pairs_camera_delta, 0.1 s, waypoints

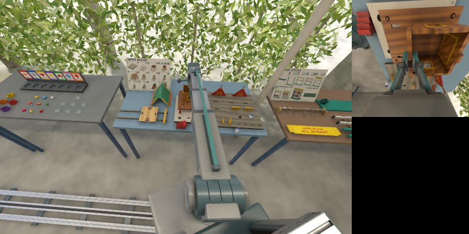R 115 -182 1077, 0 62 79, 6 -78 62, 7. Base. Camera 909, 0 -61 -79

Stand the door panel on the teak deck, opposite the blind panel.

position x=+0 y=+6 z=+8 rotation rx=+0.4 ry=+0.3 rz=+0.4 grip=-7 | base forward=+0 left=+0 turn_left=+0.0
